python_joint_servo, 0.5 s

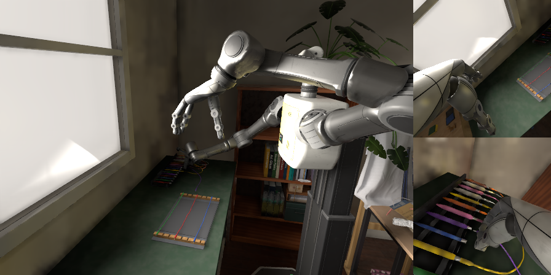R joints 24 44 -37 76 12 -87 135, 633 -547 22, 29 -6 -95, -20 -98 0, 0, tips 18 43 122, 19 58 124, 7 49 68, -11 46 61. L joints 55 112 -26 130 109 -65 27, 483 380 548, 0 0 -100, -94 34 0, 104, tips 9 10 133, 25 -112 135, 6 -113 135, -11 -113 131. Torso joints 828. Base. Camera 451 1007 718, 2 -96 -29, -100 -3 2
right.servo_j([0.427, 0.770, -0.649, 1.334, 0.216, -1.523, 2.361])
right.gripper.move(0.000)
right.move_thumb(0.018, 0.043, 0.122)
right.move_index(0.019, 0.058, 0.124)
right.move_middle(0.007, 0.049, 0.068)
right.move_ring(-0.011, 0.046, 0.061)
left.servo_j([0.968, 1.952, -0.457, 2.274, 1.898, -1.132, 0.469])
left.gripper.move(0.104)
left.move_thumb(0.009, 0.010, 0.133)
left.move_index(0.025, -0.112, 0.135)
left.move_middle(0.006, -0.113, 0.135)
left.move_ring(-0.011, -0.113, 0.131)
torso.move(0.828)
base.move(0.000, 0.000, 0.000)

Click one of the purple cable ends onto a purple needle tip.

right.servo_j([0.441, 0.763, -0.652, 1.305, 0.218, -1.510, 2.354])
right.move_thumb(0.019, 0.048, 0.120)
right.move_index(0.020, 0.053, 0.121)
right.move_middle(0.007, 0.048, 0.069)
right.move_ring(-0.011, 0.046, 0.062)
